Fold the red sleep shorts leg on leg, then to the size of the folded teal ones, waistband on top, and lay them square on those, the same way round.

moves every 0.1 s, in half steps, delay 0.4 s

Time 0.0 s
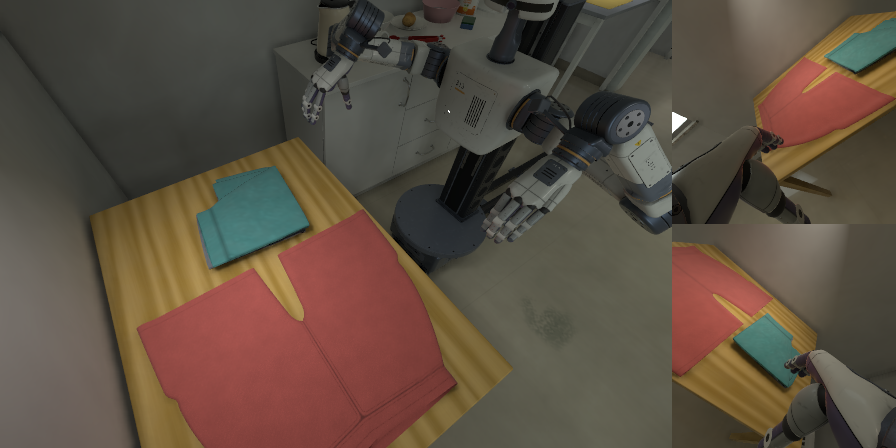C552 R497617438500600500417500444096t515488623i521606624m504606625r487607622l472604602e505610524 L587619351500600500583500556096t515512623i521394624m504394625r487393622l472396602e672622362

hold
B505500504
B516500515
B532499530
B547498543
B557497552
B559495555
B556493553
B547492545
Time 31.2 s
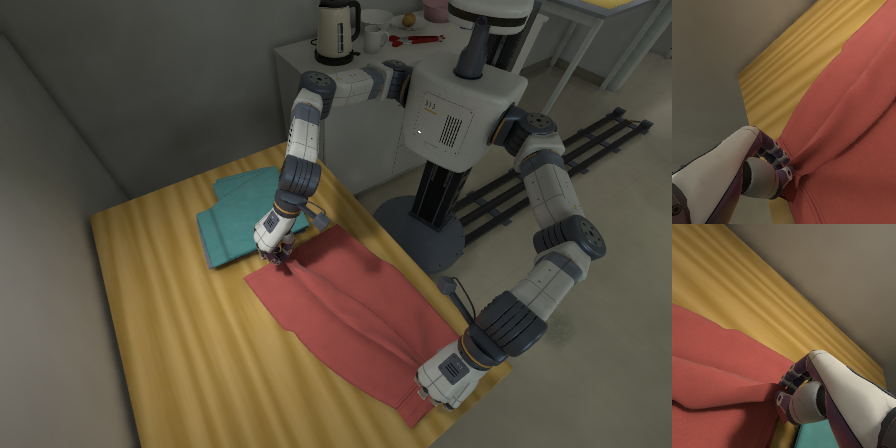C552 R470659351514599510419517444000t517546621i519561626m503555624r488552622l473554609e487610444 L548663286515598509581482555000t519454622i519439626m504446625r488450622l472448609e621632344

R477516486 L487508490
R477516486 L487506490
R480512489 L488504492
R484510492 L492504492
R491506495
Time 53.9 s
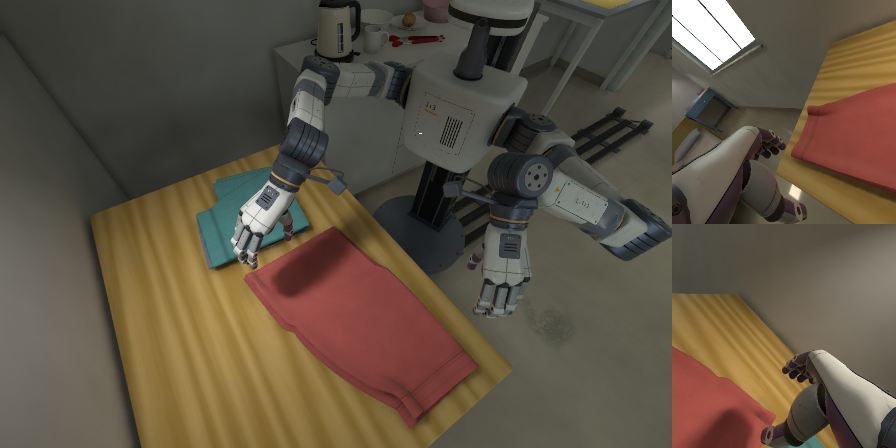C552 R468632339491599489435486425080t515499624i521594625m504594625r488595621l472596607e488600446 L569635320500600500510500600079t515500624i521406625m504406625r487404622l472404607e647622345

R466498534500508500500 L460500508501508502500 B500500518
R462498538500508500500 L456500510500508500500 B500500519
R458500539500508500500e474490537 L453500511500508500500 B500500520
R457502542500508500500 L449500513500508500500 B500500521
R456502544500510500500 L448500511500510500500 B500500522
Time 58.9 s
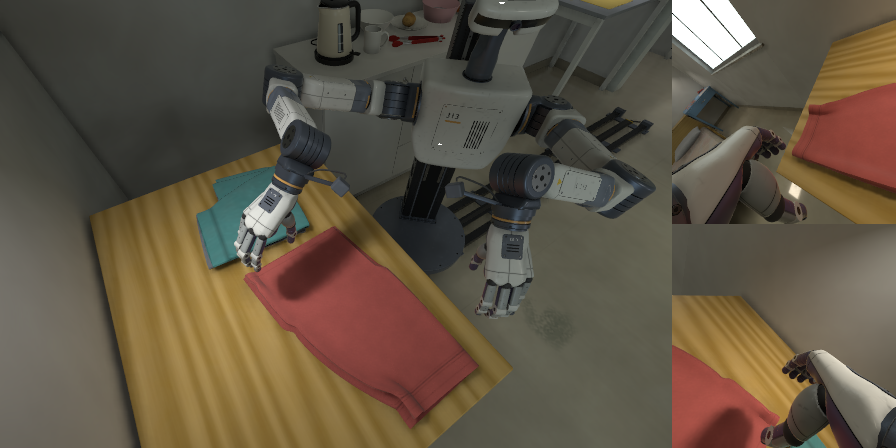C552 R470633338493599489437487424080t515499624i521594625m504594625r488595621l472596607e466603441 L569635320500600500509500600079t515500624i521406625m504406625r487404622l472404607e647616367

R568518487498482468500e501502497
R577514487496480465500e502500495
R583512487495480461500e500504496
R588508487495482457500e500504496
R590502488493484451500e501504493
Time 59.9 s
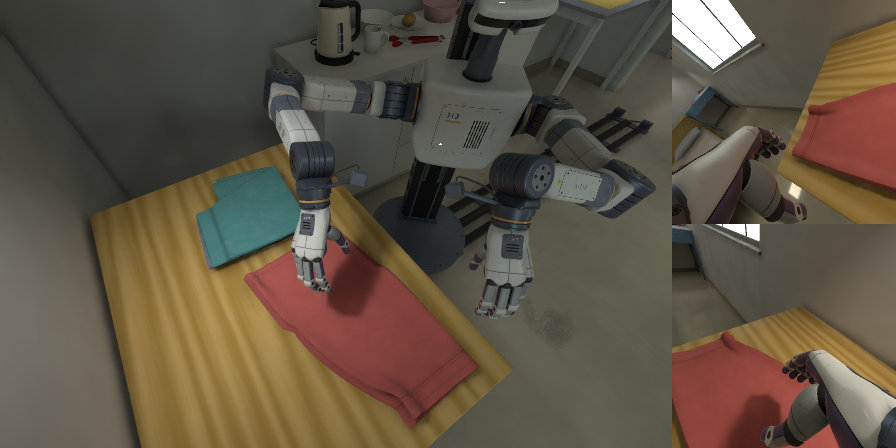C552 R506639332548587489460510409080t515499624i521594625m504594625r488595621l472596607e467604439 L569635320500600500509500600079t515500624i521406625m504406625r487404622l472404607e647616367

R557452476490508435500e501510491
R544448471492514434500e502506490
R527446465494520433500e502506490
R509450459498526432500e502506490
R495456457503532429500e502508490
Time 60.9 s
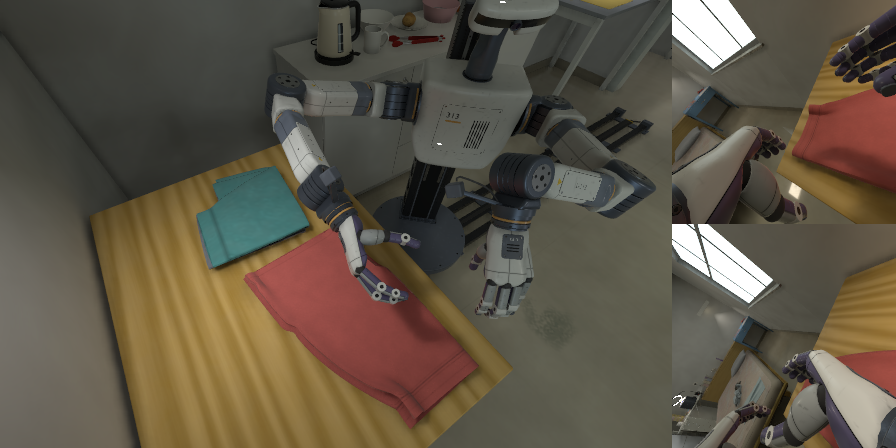C552 R531615318594499466468535412080t515499624i521594625m504594625r488595621l472596607e469607434 L569635320500600500509500600079t515500624i521406625m504406625r487404622l472404607e647616367

R475536467551544403500e515494479
R477554475554546406500e515496479
R473570483557550407500e516496476
R467574488556554410500
R449562487550564408500
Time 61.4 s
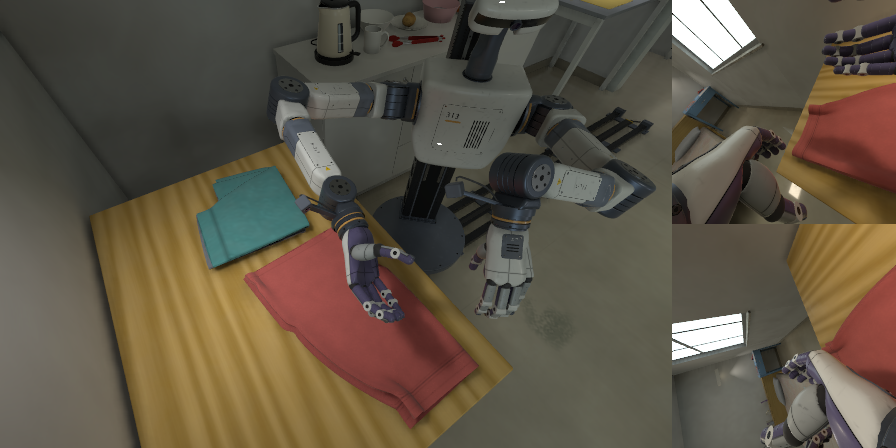C552 R524611306562458433480574435080t515499624i521594625m504594625r488595621l472596607e471606430 L569635320500600500509500600079t515500624i521406625m504406625r487404622l472404607e647616367

R419530477542576402500e521506467
R395498472533584402500e522512465
R390484474526582407500e523512467
R402488489521576411500e522510469
R420498501520570414500e520516470
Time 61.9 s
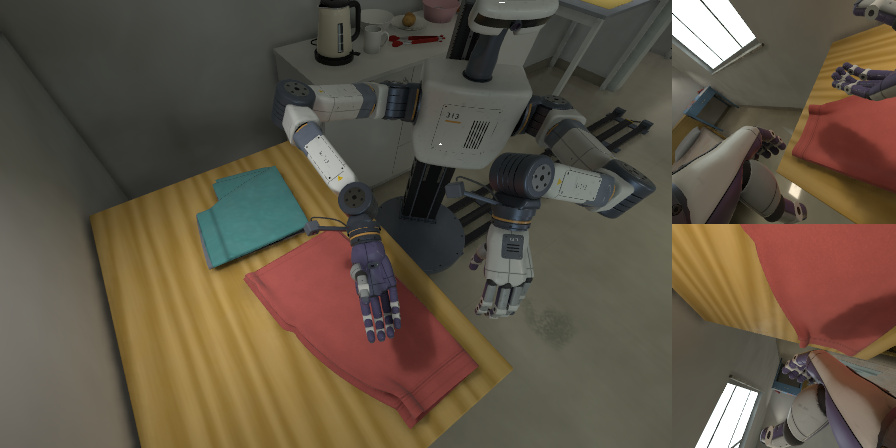C552 R511628300485478404534590474080t515499624i521594625m504594625r488595621l472596607e476606423 L569635320500600500509500600079t515500624i521406625m504406625r487404622l472404607e647616367

R440506512519564416500e517518473
R458516518522560417500
R472520522523552421500
R488522522523546425500
R497520525523540430500e515516479
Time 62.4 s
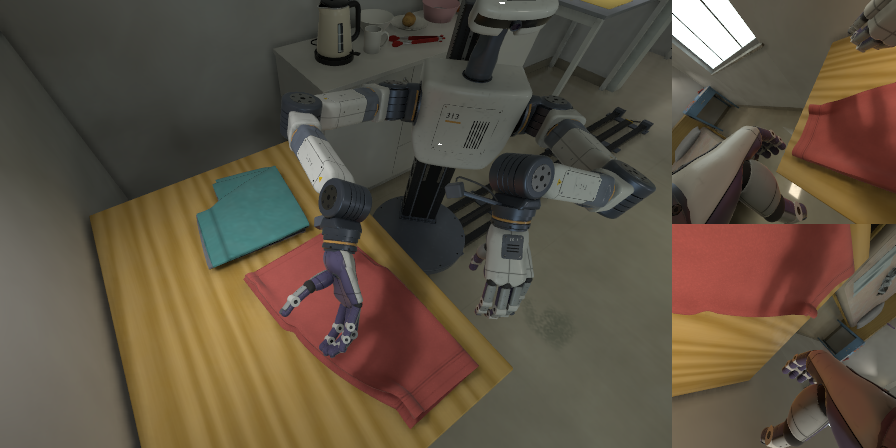C552 R488628298434525430568559457080t515499624i521594625m504594625r488595621l472596607e480608417 L569635320500600500509500600079t515500624i521406625m504406625r487404622l472404607e647616367

R506520526524536434500
R510516524522530439500
R514514522521526446500
R515510520519522451500
R514510518519518457500
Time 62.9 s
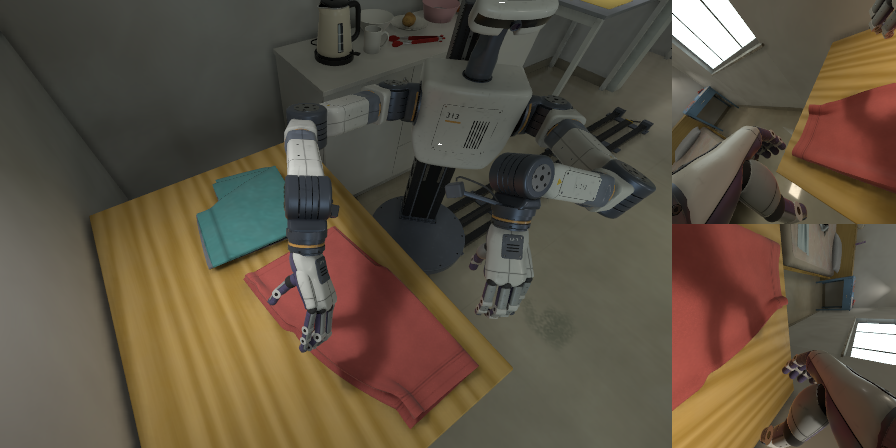C552 R482635305450582471570519431080t515499624i521594625m504594625r488595621l472596607e484613411 L569635320500600500509500600079t515500624i521406625m504406625r487404622l472404607e647616367

R512506514516514465500
R512504512514512470500
R511502511510508478500
R508502508506506484500
hold
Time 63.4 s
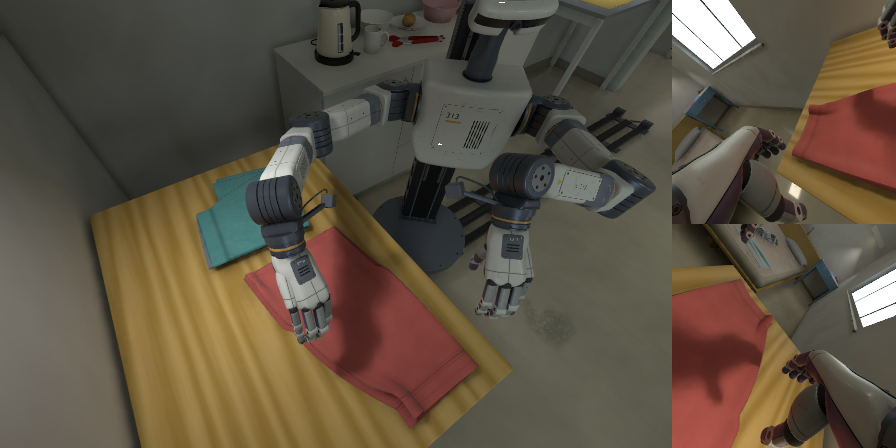C552 R487639311486599493560503420080t515499624i521594625m504594625r488595621l472596607e487614408 L569635320500600500509500600079t515500624i521406625m504406625r487404622l472404607e647616367

hold
R500500500502500499500
hold
hold
R500504500t500501500m500499500r500499500l500499500 L490500506500496500500t500499500i500501500m500501500r500501500l500501501
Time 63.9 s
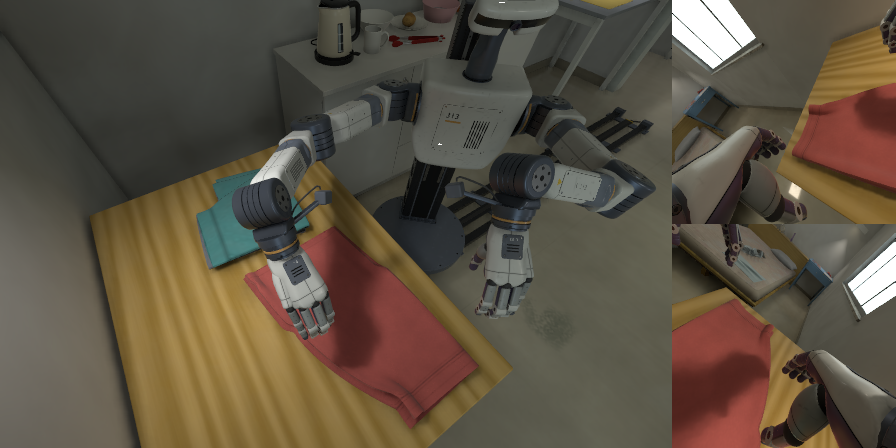C552 R490639313500600500556500417080t515499624i521594625m504594625r488595621l472596607e487615408 L569635320500600500509500600079t515500624i521406625m504406625r487404622l472404607e647616367

R498510501t500502500i500499500m500500499 L479500513501490502500i500502500m500500499r500503500l500502501
R498514501t500501500m500499500 L469502519499486503500t500494501i500504501m500501500
R497516499r500499500l500498501 L469504519500484504500t500499500i500501500l500502501
R499516498 L466506523500482504500t500495500i500503500m500502500r500501500
R499518498498498501500t499501500i500499500m500499500r500499500 L464508524500480504500t500500499i500501500m500503500r500502500
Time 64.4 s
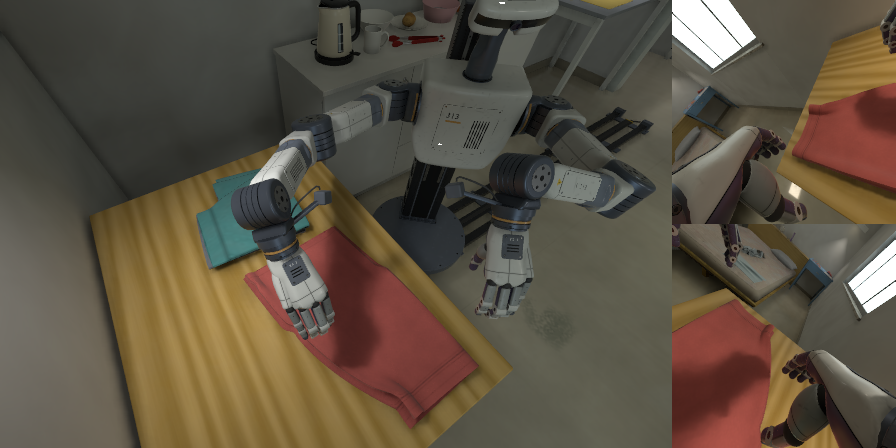C552 R490639313500600500556500417080t515499624i521594625m504594625r488595621l472595607e488615407 L569635320500600500508500600079t515500624i521406625m504406625r487405622l472404607e647616367

R500520500l500501500 L459510526500480504500t500495500i500503500e458488509
R500522500t500502500i500499500r500499500l500501500 L457514527500480504500t499500500i500501500m500501500l500501500e462476512
R500522500499500498500t500501500m500499500 L457514527498478505500t500501500i500499500m500501500e460480512
R499522498i500499500r500499500l500499500 L459516526498478505500i500499500m500501500r500501500l500501500e458486513
R497524499 L459520526498478505500l501501501e456486514
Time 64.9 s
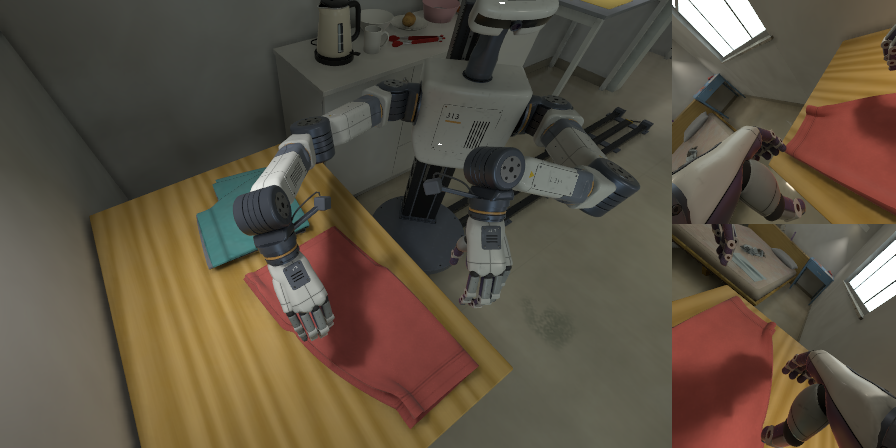C552 R489643313500600500556500417078t515501624i521593625m504593625r488594621l472593608e487617408 L561636325496600500495500600071t515495625i521410625m504408625r488408622l472407608e638615368

R499526498t500501500i500499500m500499500r500499500 L459522526497478503500m500501500l501502501e458482518
R499524498 L461522525497478503500l500501501e458478520
R500522500498498501500t500502500i500498500r500499500 L462522524497480503500l500499500e461480521
R498524501t500501500i500499500m500499500l501497501 L464526522498480505500e459482521
R500524500r500499500 L465532521498480505500e461490521
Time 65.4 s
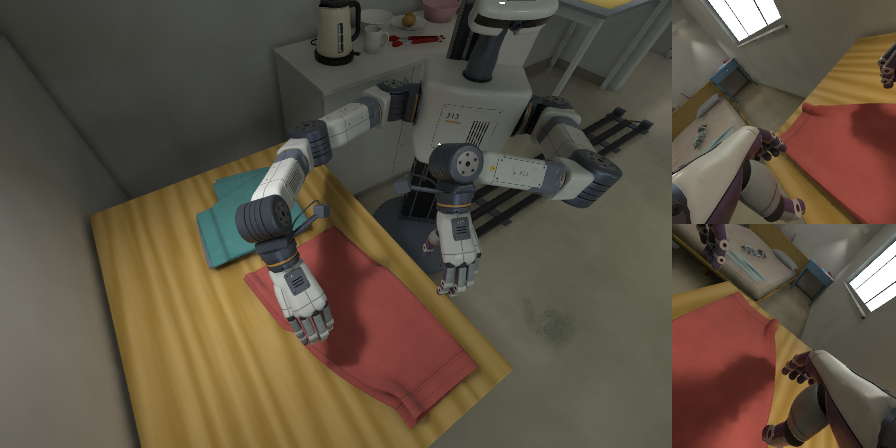C552 R489649313501600499557499418075t515502624i521592625m504592625r488592621l472593607e485621409 L550640332492600497475501597070t515496624i521411625m504410625r488410622l473409608e627611372

R499522498499500498500 L466534518495482504500e456500518
R499520498m500499500r500499500l500499501 L470536517494482502500e459512517
R499522498 L471542519496484502500
R499520498t500501500i500499500m500499500l499501500 L474542515497484503500
R499518498 L478542514497486503500
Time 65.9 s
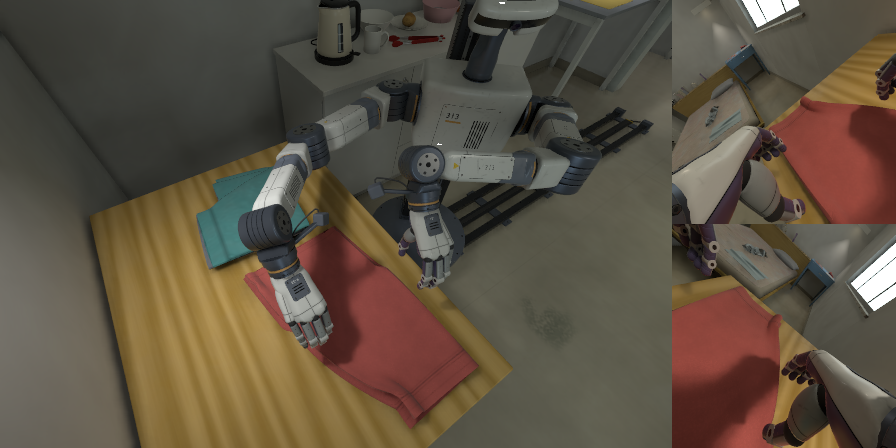C552 R489655313500600499557499418072t515503624i521590625m504591625r488591621l473591608e484624410 L542646337490599493460502592070t515496624i521411625m504410625r488410622l473408608e618607376

R500516500 L480540510496488502500
R500516500 L482536510496490502500
R498512501 L484530509496492502500
L492518506498494501500
R500502500
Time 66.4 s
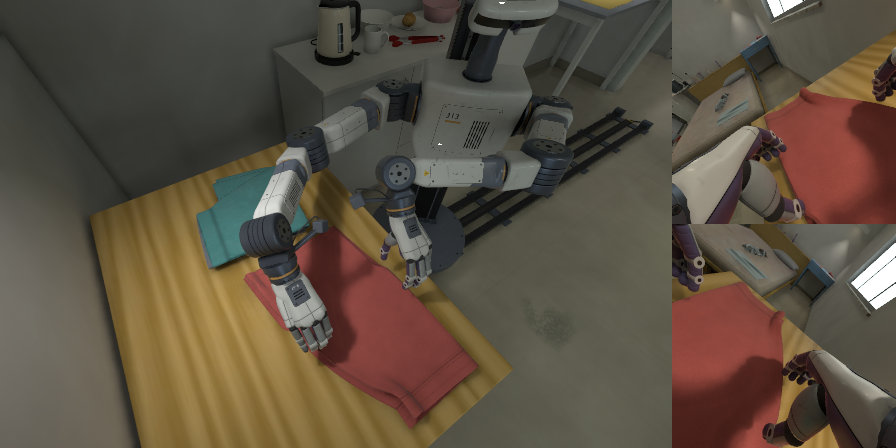C552 R489659312501600498557498418071t515504624i521590625m504590625r488591621l472591609e483626410 L535655341489599489448504585070t515496624i521411625m504410625r488410622l473408608e609612380

hold
hold
hold
R500502500500498500500 L500502500
R500508500 L500506500
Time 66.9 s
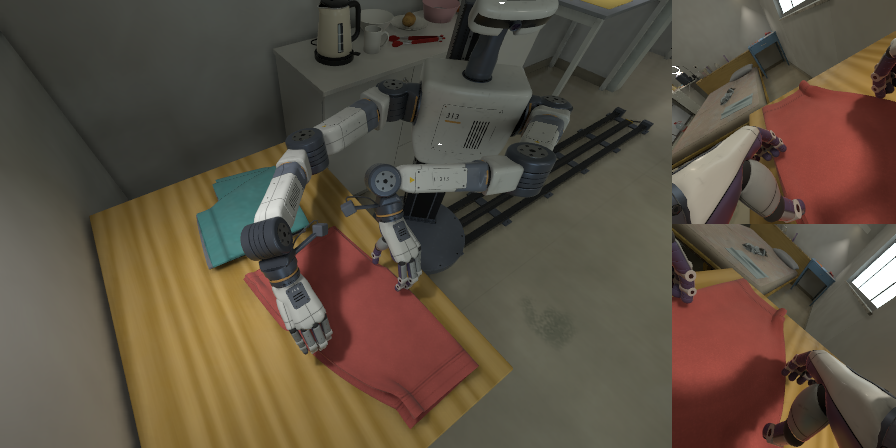C552 R489662312501600498557498418071t515504624i521589625m504590625r488591621l472591608e483628410 L532661342489598486442505582070t515496624i521411625m504410625r488410622l473408608e605616382

R503512501 L500512500
R503514501 L499514498
R501512502 L499512498
R500512500 L500512500
R502512499 L500512500
R503514501 L502514499
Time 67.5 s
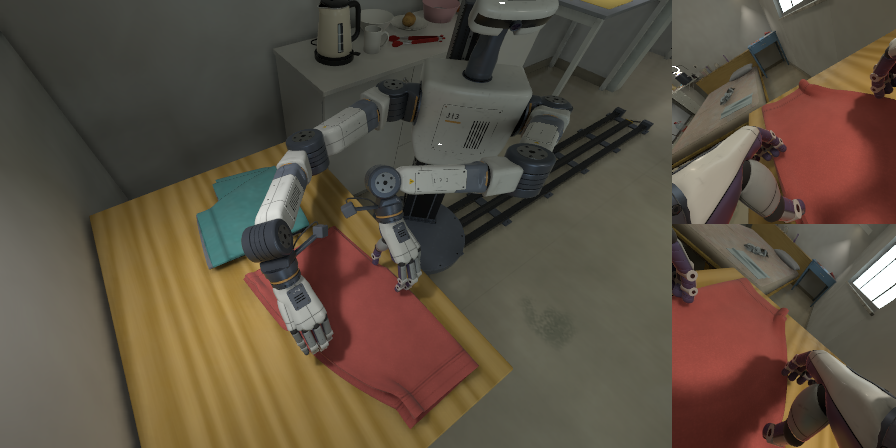C552 R489663312501600498558498419071t515504624i521589625m504590625r488591621l472591608e483628410 L532663342489598486442505582070t515496624i521411625m504410625r488410622l473408608e605616382

R503512501 L502512499
R501512502 L500512500
R502512499 L500512500
R500510500
L500504500
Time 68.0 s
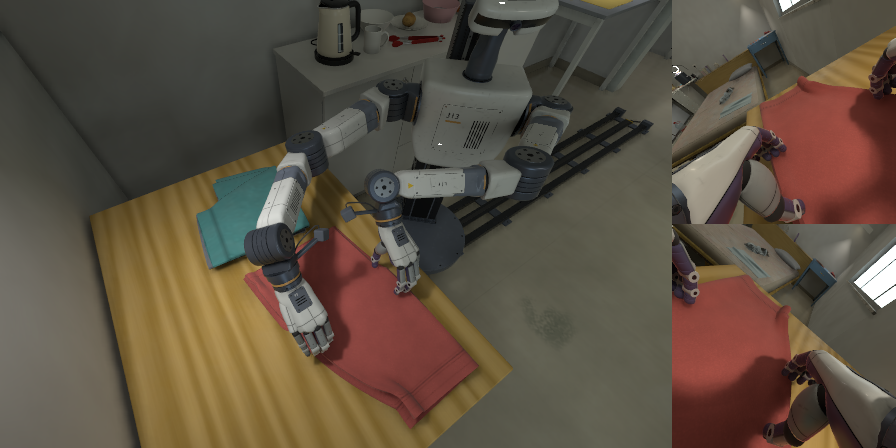C552 R489667312501600498558498419071t515504624i521589625m504590625r488591621l472591608e482631411 L532666342489598486443505582070t515496624i521411625m504410625r488410622l473408608e605619381

hold
hold
R500502500 L500502500
R500506500 L500504500
R500508500 L499508498
R500508500 L499508498
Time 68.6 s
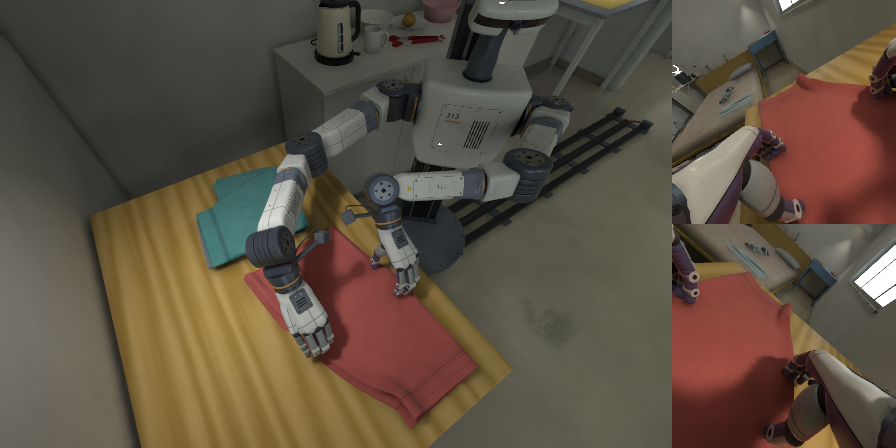C552 R489668312501600498558498419071t515504624i521589625m504590625r488591621l472591608e482631411 L532668342489598486442505582070t515496624i521411625m504410625r488410622l473408608e605620381

R500508500 L497510499
R500510500 L497510499
R500510500 L497510499
R500510500 L499510498
R500510500 L499510498
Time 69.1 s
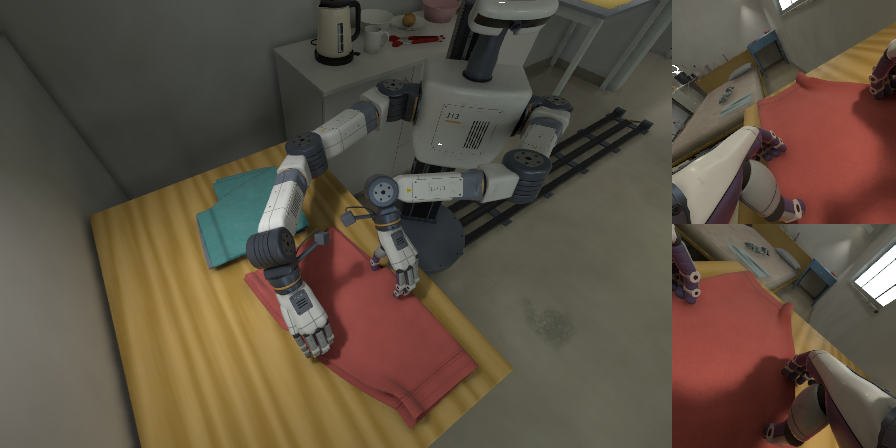C552 R489670312501600498558498419071t515504624i521589625m504590625r488591621l472591608e482632411 L532669342489598486442505582070t515496624i521411625m504410625r488410622l473408608e605620381

hold
R499510498
R499512498 L497510499
Lr500500499
hold
R499512498
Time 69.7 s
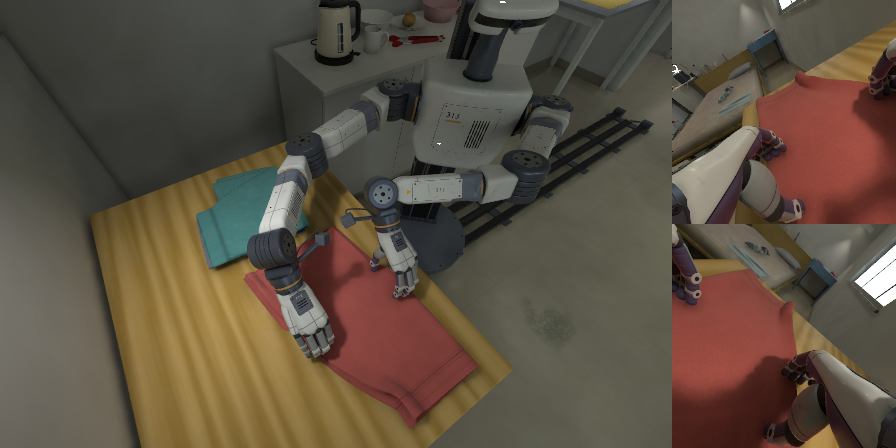C552 R490671313501600498558498419070t514504624i521589625m504590625r488591621l472591608e482633411 L532670342488598486442505582070t515496624i521411625m504410625r487410622l473408608e605621381

R499512498499500498500t501500501
Lr500500501
hold
Rt501503500i500498500m500498500r500497500l500498501 Lt500499500r500504500l500503501
Rt501508500i500494500m500497500r500493500l500494501 Lt500492500i500503500m500502500r500506500l500506501
Rt502520499i500488500m500494500 Lt501485500i500507500m500504500
Rt502530497i500484499m500491499r500495500l500496500 Lt501480499i500510500m500506500r500504500
Rt502525497m500492499r500495500l500496500 L500512496t501482499i500508500m500506500r500504500l500502500
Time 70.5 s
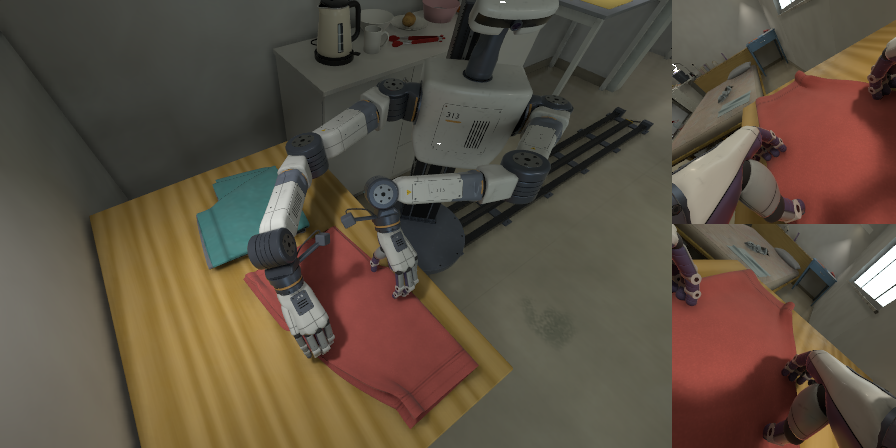C552 R490670313501600498558498419071t514504625i521589625m504589625r488590621l472591608e482633411 L532670342488598486442504582070t515496624i521411625m504410625r487410622l473408608e605621381

Rt501514497i500491499m500491499r500490500l500490500 Lt500490499i500506500m500507500r500507500l500506500
Rt500504499i500494500m500491500r500489500l500489500 Li500504500m500507500r500507500l500507500
Rt500497501i500499500m500496500r500494500l500495500 L499508498t499500500i500501500m500505500r500504500l500503500
Rt500488502i500507501m500503501r500504500l500505500 Lt498506501i500497500m500501500r500499500l500497500
Rt499482502i500513501m500508501r500511500l500510500 Lt498511501i500494500m500498500r500495500l500495500
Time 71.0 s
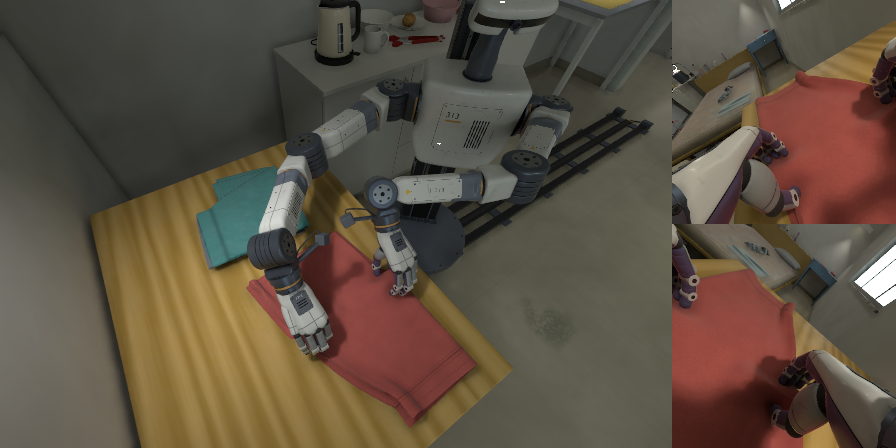C552 R490671313501600498558498419031t516529622i521572624m504579624r488579621l472580610e482633411 L532671342488598486443505582045t517479624i521422625m504416625r487418622l473417609e605622381

Rt499482502i500513501m500508501 Lt498511501i500494500r500495500l500495500
Rt499483501i500510500m500506500l500505499 Lt498512500m500498500r500495500
Rt500486500i500507500m500504500 Lt498511500
Rt500489500 Lt498510500r500498500
Rt501497500i500499500m500498500r500498500l500499500 Lt498502500r500503500l500503500
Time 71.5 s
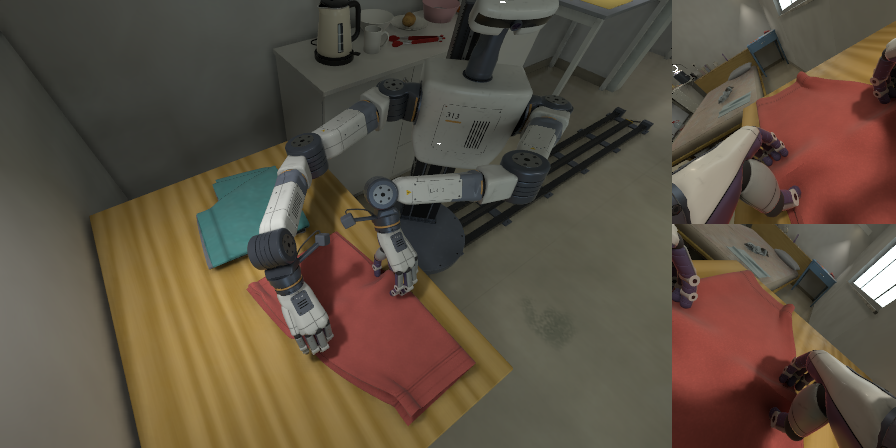C552 R490671312501600497558497419048t515518624i521580625m504582625r488582622l472583610e482633411 L532670342488598486442505582050t516483624i521418625m504417625r487418622l473416609e605621382

R497514499t501509500i500496500m500498500r500496500l500496500 L498512501t499494500i500502500m500501500r500506500l500505500
Rt502521498i500491499m500495499 Lt500487499i500506500m500503500
R497514499t502531495i500486499m500493499 L497510499t500481498i500509500m500505500
Rt502529494i500487499m500492499r500497500l500498500 Lt500480497i500508499m500506499r500503500l500501500
Rt501515497i500491499m500493500r500494500l500494500 Li500507499m500507499r500505500l500504500
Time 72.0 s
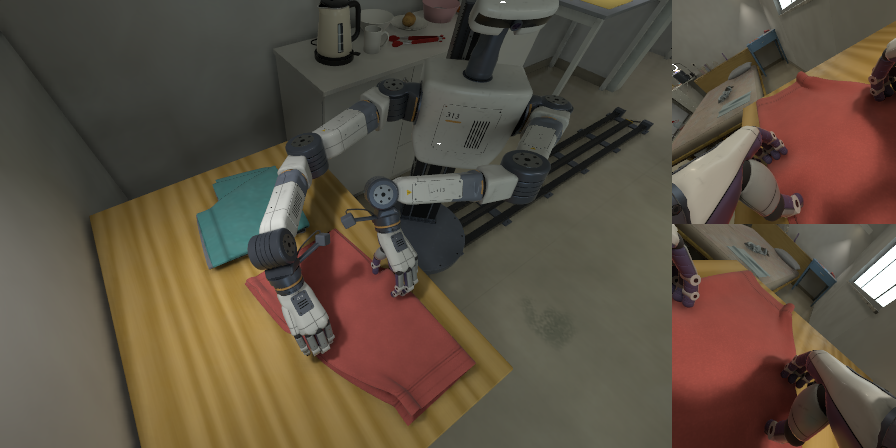C552 R490671312501600498558497419061t514509624i521585625m504585625r488582621l472585609e482633411 L532670342488598486442505582057t516489624i521417625m504416625r487417622l473417610e605621381

Rt500503500m500494500r500493500l500493500 L499510498t500494499r500505500l500505500
Rt500494502i500498500m500497500r500496500l500496500 Lt499502501i500501500r500503500l500503500
Rt499485504i500504501m500501501r500501500l500502500 Lt499509502i500497500m500502500r500499500l500499500
Rt499480504i500507501m500503501r500505500l500505500 Lt499514502i500495501m500501501r500498500l500496500
Rt499481503i500507501m500503501 Lt499515502i500495501r500497500
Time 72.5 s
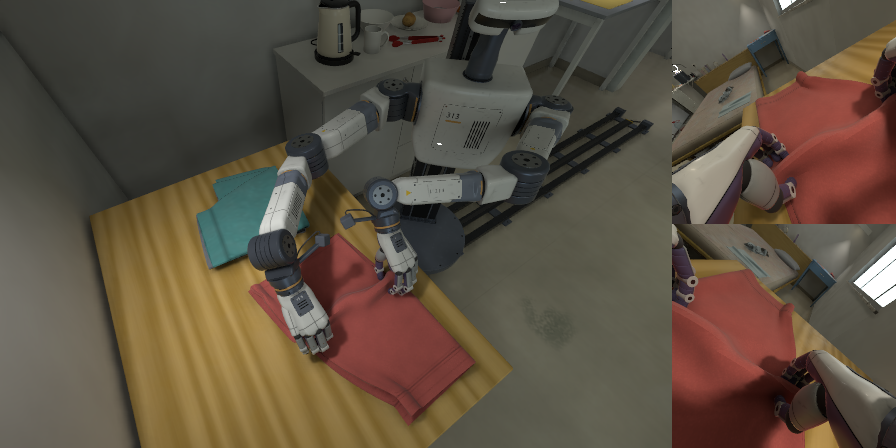C552 R490671312502600497558497419018t516539620i521570624m504575624r488574622l472576609e482633411 L532671342489598486442505582028t516468622i521428625m504421624r488424621l473423609e604622382

Rt499483502i500507501m500503501 Lt499514502
Rt499485501 Lt498513502
Rt500487501i501504500 Lt498512501
R496516500t500495501i501501500r500497500l500497500 Lt498506501i500502500m499503501r500501500l500502500
Rt501507500i500496500m500498500r500494500l500494500 Lt499496500i500503500m500501500r500506500l500506500
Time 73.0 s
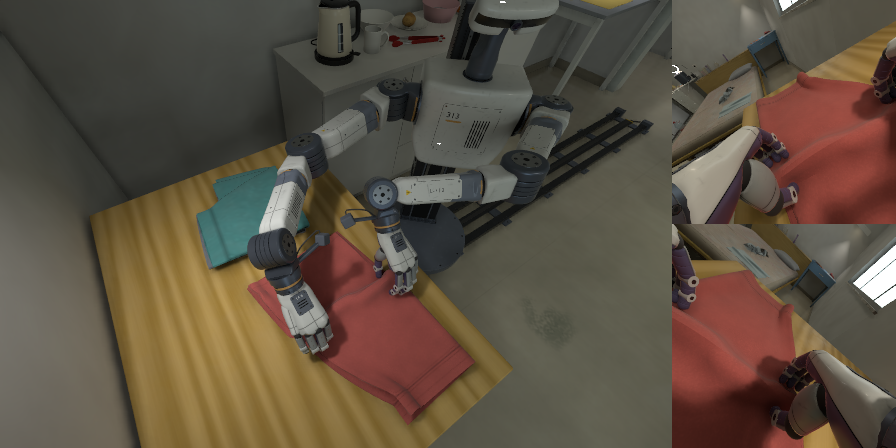C552 R490671312501600497558497419038t515523623i521576625m504577625r488578621l472580609e482633411 L532671342489598485442506582040t516478623i521423626m504421625r488423621l472420610e604622382

Rt501517498i500492499m500496499 Lt500489498i500505499m500502499
R497516499t502525495i499488498m500493498 Lt500485498i500507499m500504499
Rt502524494i500489498m500493498r500498500l500498500 Lt500486497i500506499r500503500l500502500
Rt501512497m500494499r500496500l500497500 Lt500487497i500506499m500506499r500503500l500502500
Rt500502500i500496500m500496500r500496500l500496500 Lt500493498i500505499m500506499r500504500l500504500
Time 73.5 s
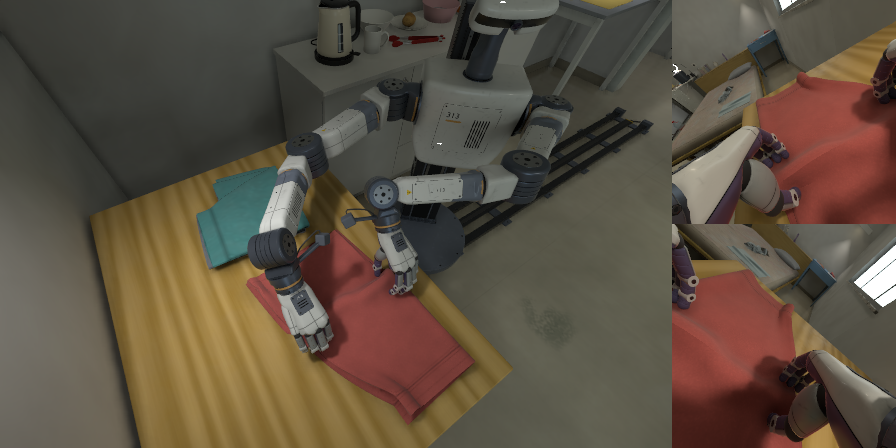C552 R490671313501600497558497419040t515520624i521575625m504577625r488573621l472575609e482633411 L532670342488598486443505582040t516479624i521426625m504422625r488426621l472425610e605622382

Rt500496502i500499501m500498501r500498500l500498500 L498508501500500500500t500496500i500503500m500505500
Rt499485504i500503501m500499501r500501500l500501500 L498510501t500497500i500503500m500505500r500503500l500503500
R498514501t499484504m500499501 Lt500493499i500504500m500506500r500503500l500502500
Rt499489503i500501501m500497501r500499500l500499500 L497510499t500491498i500505499m500506500r500504500l500503500
Rt500499501m501500500r500496500l500495500 Lt500491497i500506498m500507499r500504500l500503500
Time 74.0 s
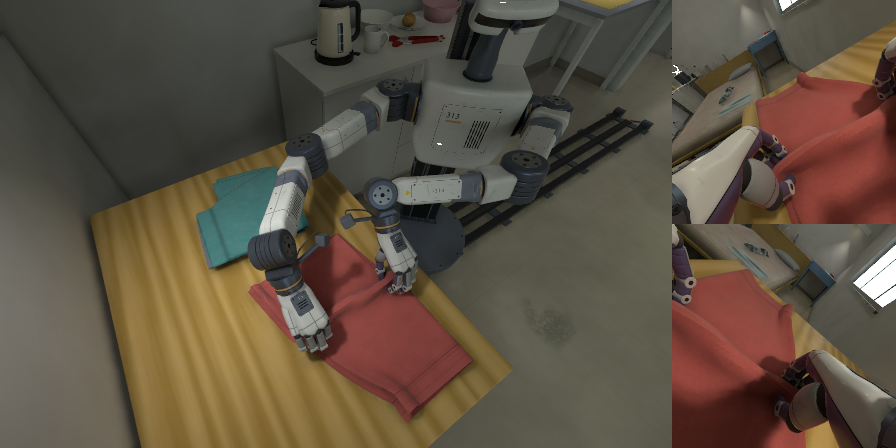C552 R490671312502600497558497419015t516539621i521566624m504570624r488568621l472571609e482633411 L532671342489598486442506582020t516465621i521434624m504426624r488430621l472429610e604622382

Rt500507498i500496499m500499499 Lt500495498i500504499r500504500l500503500
Rt501512497i500494498m500497499r500496500l500496500 L496512500t500499500i500502500m500504500
Rt501511497i500494498
Rt502515495i500491498m500495499 Lt500494498i500504499m500505499r500502500l500501500
Rt502518492i500489497m500494498 Lt500491497i500506498m500505499r500503500l500502500
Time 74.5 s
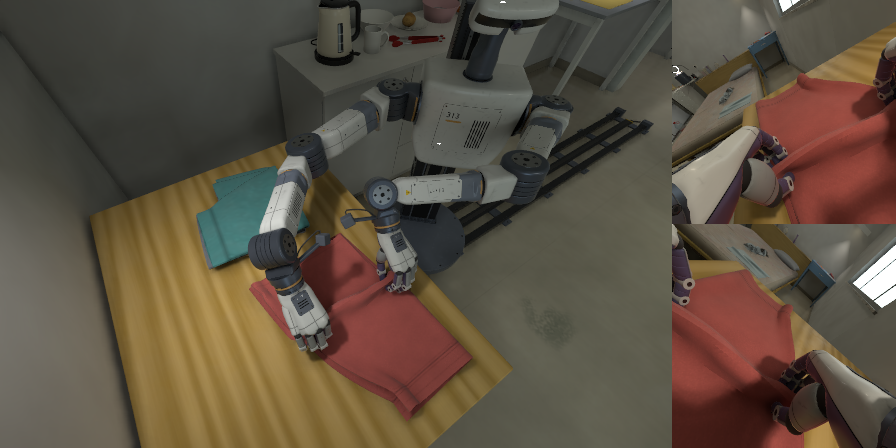C552 R490671312501600497558497419021t515532623i521567625m504570625r488566622l472568609e482633411 L532671342489598485442506582013t516462621i521437624m504431624r488435621l472434610e604622382

Rt503523490i499486496m500492498r500499500l500499500 L496512502t501483493i499510497m500508498
Rt503524488i499484495m500492498 Lt502480491i499512496m500508498
Rt504527485i499481493m501491497r500498500l500498500 Lt504472485i499517494m500510497
Rt504528484i499480493m501490497r500498500l500498500 Lt504473485i500518493m500510497l500501500
Rt504529483i499479492r500498500l500498500 Lt504473485i500520493m500511497r500503500
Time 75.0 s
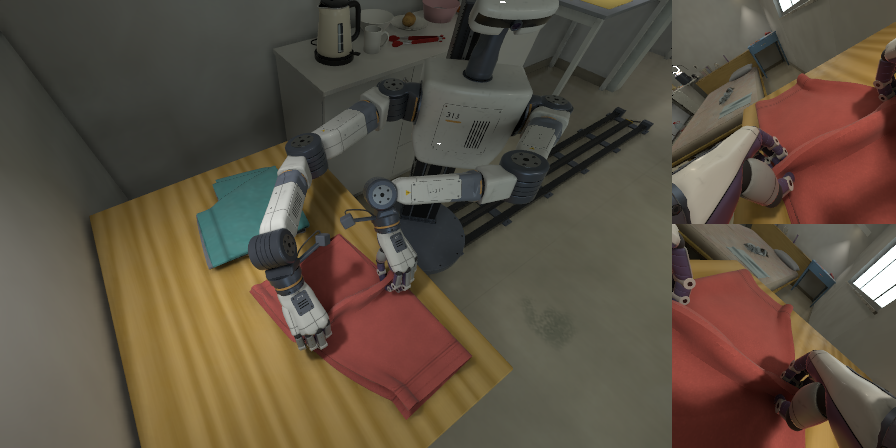C552 R490671312502600497558496419008t516541620i521563624m504566624r488564621l472566609e482633411 L532671341489598485442506582011t516461622i521438624m504433624r488437621l472436610e604622382

Rm500490497r500498500l500498500 Lt504473484i499521492l500502500
Rt505530483i501479492m500489497r500498500 Lt503472484m501512496r500504500l500502500
R495516498i501478492 Li498522491r500504500l501502500
Rt505531482m500489496r500498500l500499500 L498512501t504471483m501513495r500507498l501502500
Ri498477491m500488495r500498500l500498500 Li499523490
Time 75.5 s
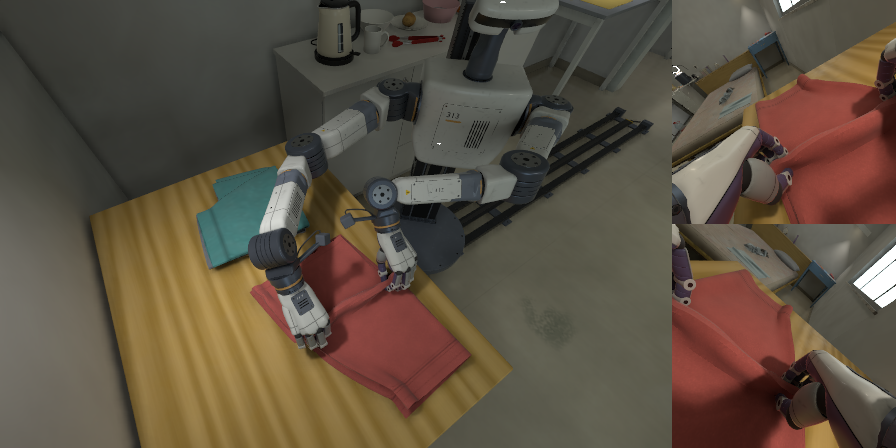C552 R490671313502600497558496419005t516543621i519562624m504564624r488561622l472563609e482633412 L532671342489598485442506582003t517456620i522438625m504436624r488438621l472437610e604622382

R496516500r500498500
Rt504532481 Li502524491l500501500
R495514498 L497512499r501504499
hold
R495516498 Lt500470482m500512496l500501500
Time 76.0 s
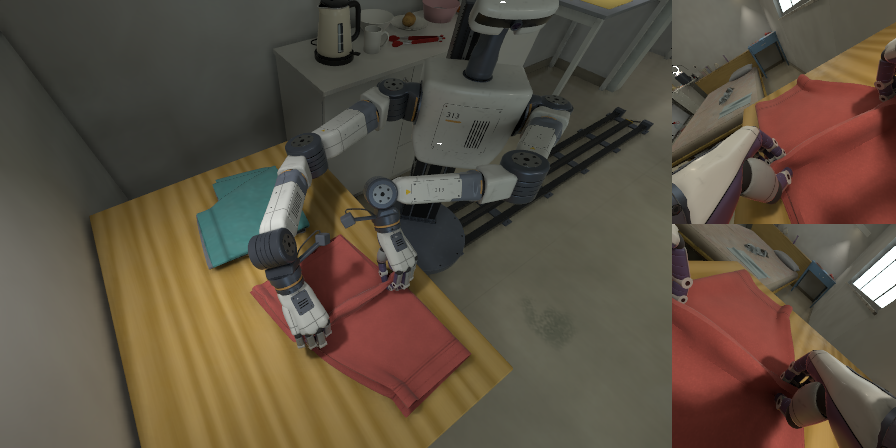C552 R490671313502600497558496419005t516543621i520562625m504564625r488559622l472560609e482633412 L532670342489598485443506582002t516455620i515438624m504437625r487442621l473440610e605622382

Rr500498499 Lr500503499
hold
Lt500469481i491523490m500512495l500501500
Rr500499500
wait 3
R495512498 L496508500
R495502498e502490499 L496500500e500492500
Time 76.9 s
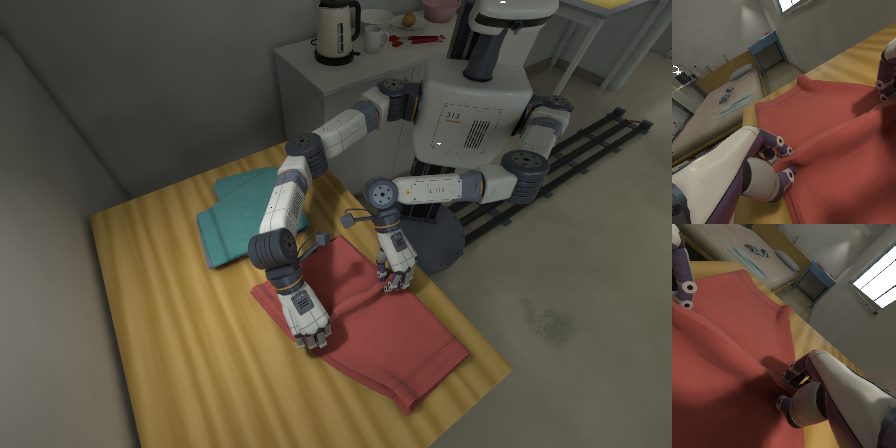C552 R490671313502600497558496419005t516543621i520562625m503564625r487559622l472560609e482633411 L532671342489598485442506582002t522456621i529439625m504439624r488445620l473443610e605622382

R495488498e502474499 L496484500e500478500
R496468500l500499500e500456500 L498464501e502458499
R500448500i500476490m501488496e500448500 L500446500t499468481m501512496l500501500e502446499
R501432502e501440497 L500434500r500502500e502440499
R502436499r500498500e501442497 L500436500i490524490m501512495e500442500
R500444500t504533481i493478491m501487495l500499500e502446499 L500444500t500467480l500501500e502446499
R500450500i492479491e500450500 L500450500i491525489m500512494r500503499e502448499
R500450500t504533480e500450500 L500450500i492526489e502450499
